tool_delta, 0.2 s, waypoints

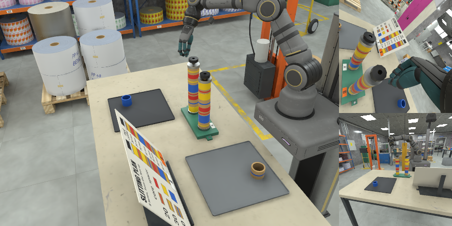R 42 554 1182, 0 100 0, -59 0 -81, 3, tips 13 32 105, 18 47 105, 3 48 105. Base. Camera 1646, -3 59 81, 100 5 0

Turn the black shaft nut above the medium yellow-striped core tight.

R504500497500500493533t500480500i500519500m500518500 B500500500
